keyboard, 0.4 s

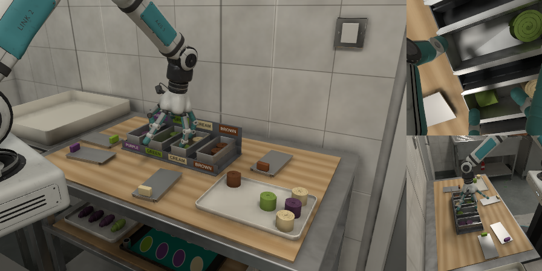R -111 406 981, -19 98 5, 95 20 -25, 108, tips 0 -62 147, 113 -37 129, 37 50 147, -36 50 147, -113 -37 129. Base. Camera 492, -1 39 92, 100 2 0

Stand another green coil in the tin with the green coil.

> f10
